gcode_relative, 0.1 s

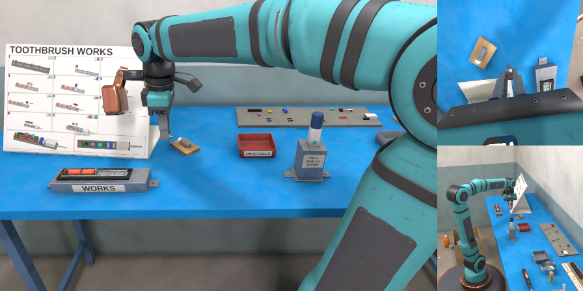R 407 311 93, 1 1 -100, -100 -2 -1, 13. Camera -250 168 460, 85 1 -53, 1 -100 0

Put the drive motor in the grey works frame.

G91 G1 X-14.1 Y18.2 Z-1.3 A0.0 B0.0 C0.0 S0.0
